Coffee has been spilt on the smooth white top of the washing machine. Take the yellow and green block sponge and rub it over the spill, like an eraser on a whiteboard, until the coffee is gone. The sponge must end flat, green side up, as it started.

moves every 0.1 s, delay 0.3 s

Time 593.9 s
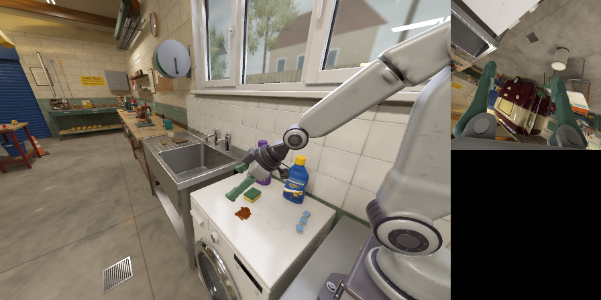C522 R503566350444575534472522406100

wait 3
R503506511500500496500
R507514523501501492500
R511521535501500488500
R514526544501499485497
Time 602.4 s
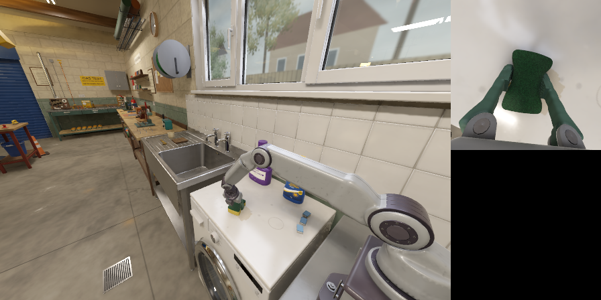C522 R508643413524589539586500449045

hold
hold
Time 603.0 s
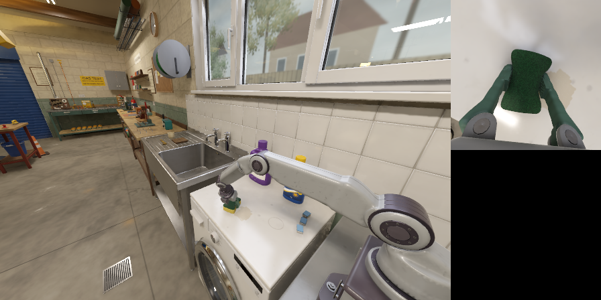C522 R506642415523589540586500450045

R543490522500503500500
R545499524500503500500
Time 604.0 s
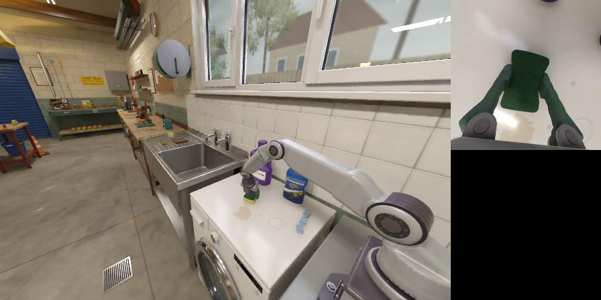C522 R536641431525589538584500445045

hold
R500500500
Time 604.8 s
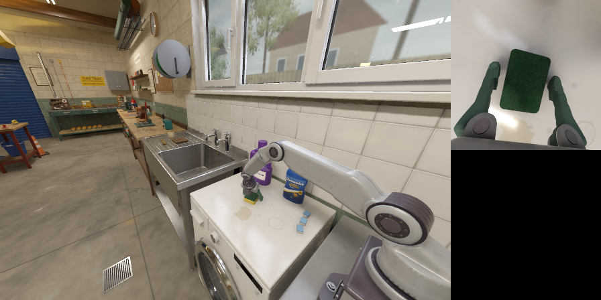C522 R536642431525589538584500445088

R493462490499500501500
R492459489498500501500
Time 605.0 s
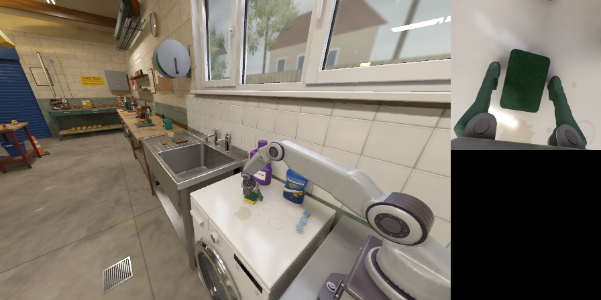C522 R535640430525589538584500445088

R493461489
R494467490
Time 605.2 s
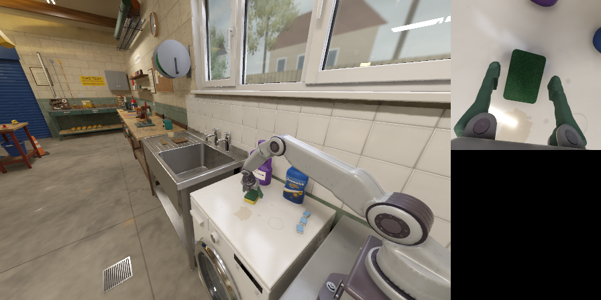C522 R534632428525589538584500445088

R494475492499501500500
R497486496
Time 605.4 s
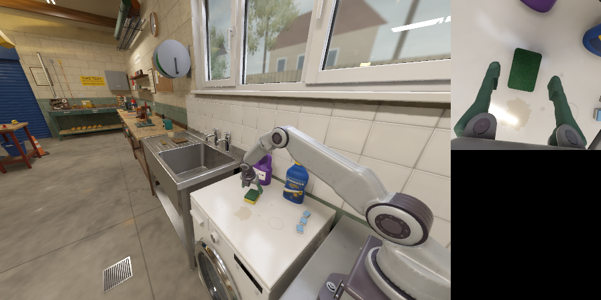C522 R532623426524590537584500445088

hold
hold
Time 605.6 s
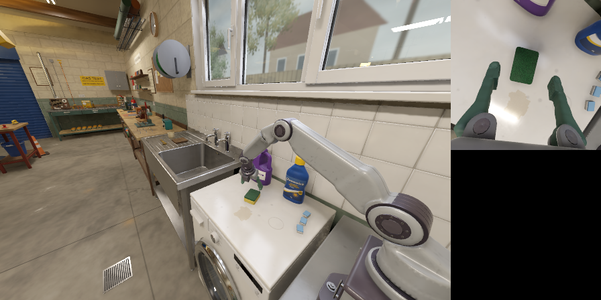C522 R531617424524590537584500445088

hold
R500500500
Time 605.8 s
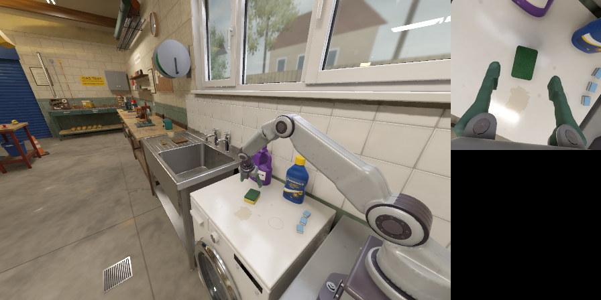C522 R530614423524590536583500445088

hold
hold
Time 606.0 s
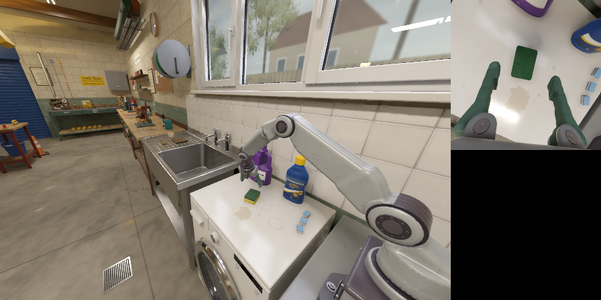C522 R531614423524590536583500445088

hold
hold
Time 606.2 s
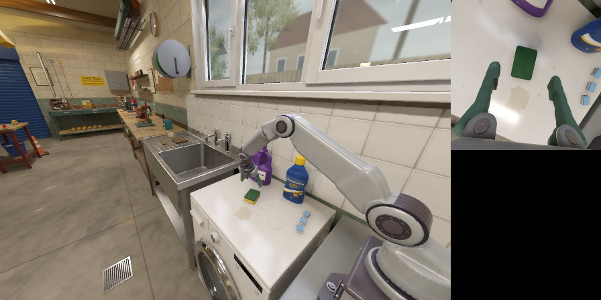C522 R531614423524590536583500445088

hold
hold
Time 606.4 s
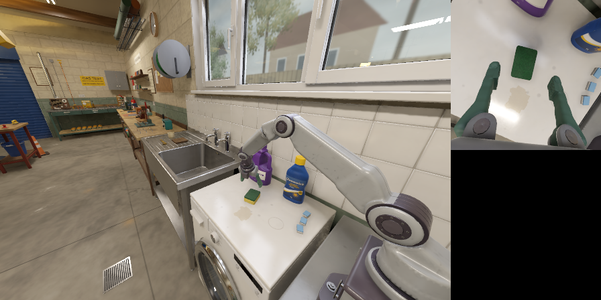C522 R531614423524590536583500445088

hold
hold
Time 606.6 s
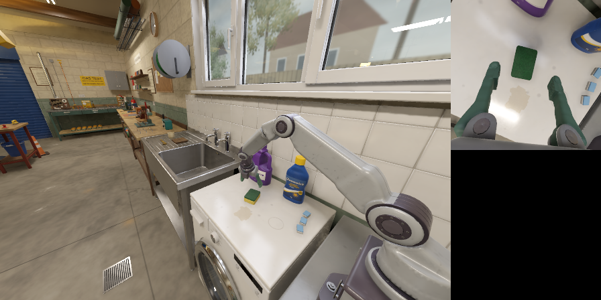C522 R531614423524590536583500445088

hold
hold
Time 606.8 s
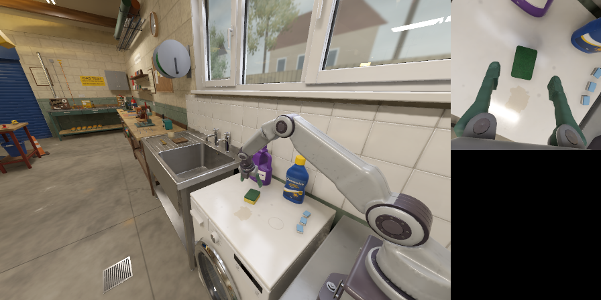C522 R531614423524590536583500445088

hold
hold
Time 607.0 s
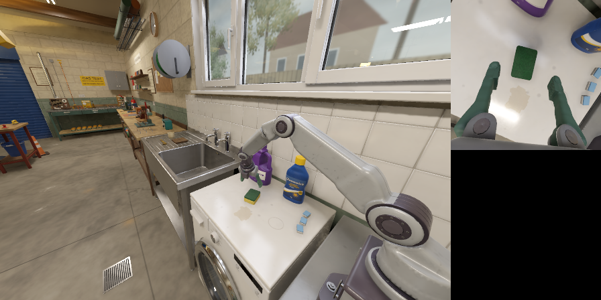C522 R531614423524590536583500445088

hold
hold
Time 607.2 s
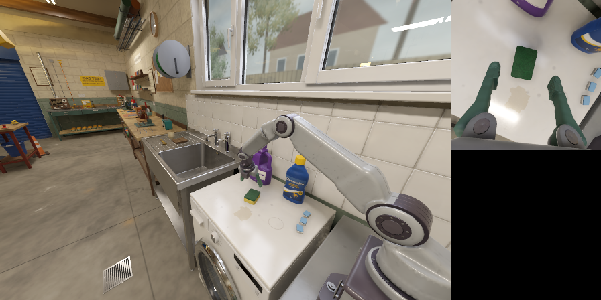C522 R531614423524590536583500445088

hold
hold
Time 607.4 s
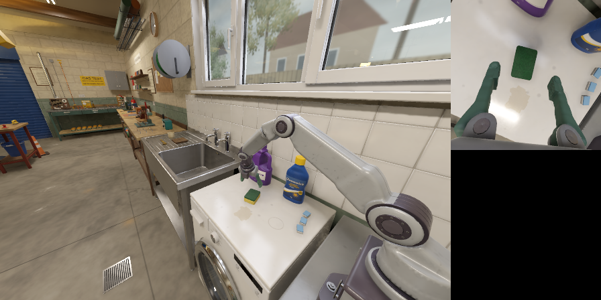C522 R531614423524590536583500445088

done
